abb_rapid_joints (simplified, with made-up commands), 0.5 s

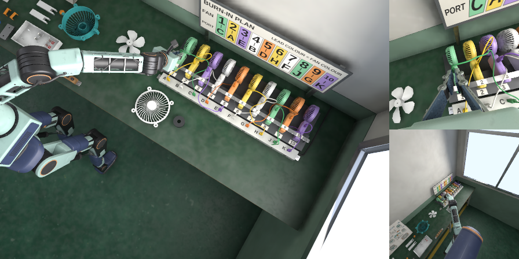R joints 43 60 2 66 45 34 -75, 675 -415 124, 61 2 -79, 0 -100 -2, 7. Torso joints 371. Base. Camera 238 -797 1232, 16 12 -98, 53 -85 -1
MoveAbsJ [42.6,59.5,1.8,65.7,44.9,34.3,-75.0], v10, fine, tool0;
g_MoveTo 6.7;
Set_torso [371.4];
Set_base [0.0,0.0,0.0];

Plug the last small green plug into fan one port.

MoveAbsJ [42.8,60.4,2.2,65.6,45.1,33.6,-75.7], v20, fine, tool0;
g_MoveTo 0.3;
Set_base [0.0,-0.1,0.0];
